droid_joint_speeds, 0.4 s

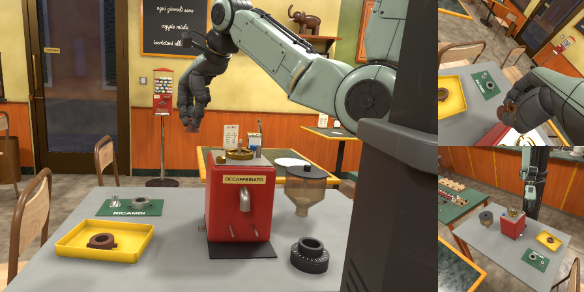R joints -50 2 120 -6 -86 8, 397 367 325, 0 -1 -100, 77 64 0, 12, tips 20 40 148, 31 71 150, 7 71 150, -13 52 68. Torso joints 835. Camera -325 216 418, 97 11 -21, 12 -99 5

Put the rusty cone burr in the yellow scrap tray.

[-0.68, 0.28, -0.34, -0.74, -0.27, 1.11, 1.00, 0.000, 0.000, 0.000, 0.000, 0.000, 0.000, 0.000, 0.000, 0.000, 0.000, 0.000, 0.000, 0.000]
